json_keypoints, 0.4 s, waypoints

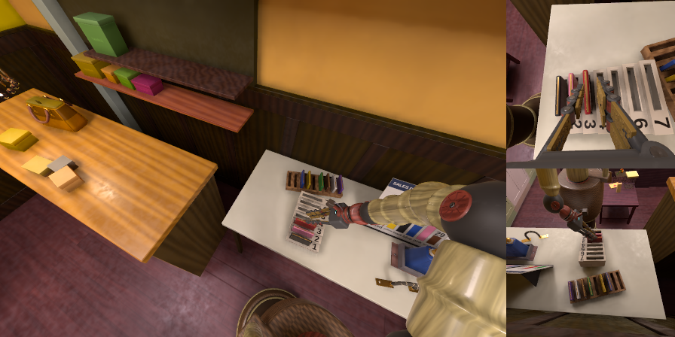R 442 270 147, -19 54 -82, 94 33 0, 23. Camera 30 246 971, 42 41 -81, 70 -72 0
{"arm": {"points": [464.6, 205.4, 245.2, 421.2, 262.8, 146.8, 462.0, 277.2, 146.7]}}

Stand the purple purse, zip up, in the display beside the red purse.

{"arm": {"points": [520.4, 200.9, 263.8, 492.9, 267.0, 165.1, 536.1, 270.2, 164.8]}}
